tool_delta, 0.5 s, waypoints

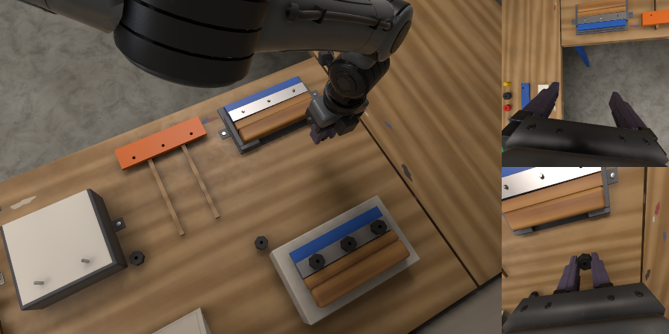R 183 601 315, 1 100 0, 91 0 42, 24. L -23 445 711, 29 91 -29, -94 21 -27, 94. Base. Camera 1552, 5 93 37, 100 -5 0

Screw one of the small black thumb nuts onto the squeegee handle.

R606461499501500467476 L501499500500500500500 B500500500
